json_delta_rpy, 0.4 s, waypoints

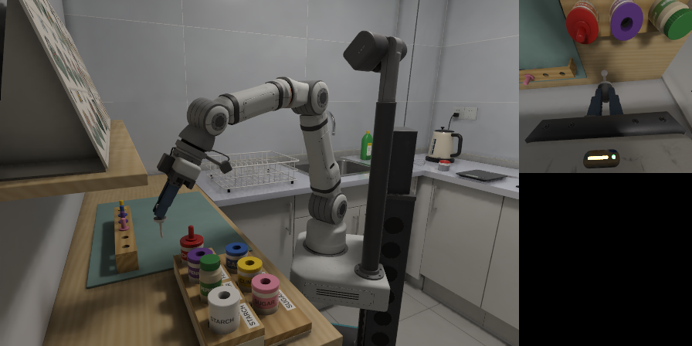R 419 506 203, 40 31 -86, -62 79 0, 11. Base. Camera 84 1053 435, 20 -95 -24, -98 -21 0

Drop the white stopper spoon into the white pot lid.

{"arm": {"position": {"x": -124.0, "y": 79.9, "z": 23.5}, "rotation": {"roll": 0.0, "pitch": 0.2, "yaw": 0.1}, "grip": 0.00}, "base": {"forward": 0.1, "left": 0.0, "turn_left": 0.0}}
